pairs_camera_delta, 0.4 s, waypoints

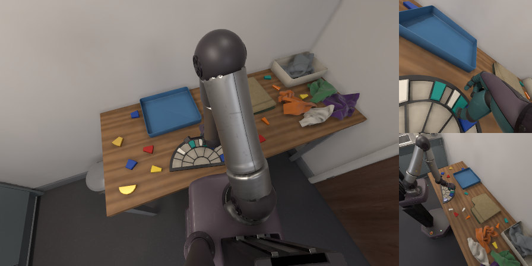R 21 27 850, 0 49 87, -16 -86 49, 30, tips 15 15 124, 15 77 125, 7 43 74, -10 40 66, -21 39 59. Base. Camera 804, 0 -49 -87

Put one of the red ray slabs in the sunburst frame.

position x=+166 y=-39 z=-6 rotation rx=-0.1 ry=-7.7 rz=-13.7 grip=-3 thumb thumb_x=+0 thumb_y=+2 thumb_z=+0 index index_x=+0 index_y=-1 index_z=+0 middle middle_x=-1 middle_y=+0 middle_z=+0 ring ring_x=+0 ring_y=+0 ring_z=+1 little little_x=+0 little_y=+0 little_z=+1
